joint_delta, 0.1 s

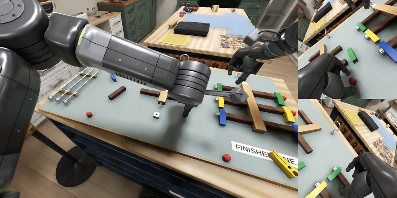R joints 103 53 -70 100 74 -82 35, 571 -245 117, 0 -1 -100, 98 18 0, 24, tips 15 20 124, 15 74 125, 6 43 75, -10 40 66, -21 39 60. L joints 127 9 -106 109 74 -69 96, 456 -77 40, -1 -3 -100, -98 17 0, 17, tips 15 -23 124, 15 -66 126, 7 -44 64, -10 -42 58, -22 -41 52. Torso joints 186. Base. Camera 159 10 389, 69 11 -72, 14 -99 -2

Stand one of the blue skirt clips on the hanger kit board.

R498500499500499502500499t500500500i500500500m500500500r500499500l500500500 L521518503489529513423503t500500500i500495499m500500506r500501506l501501504 T501 B500500500
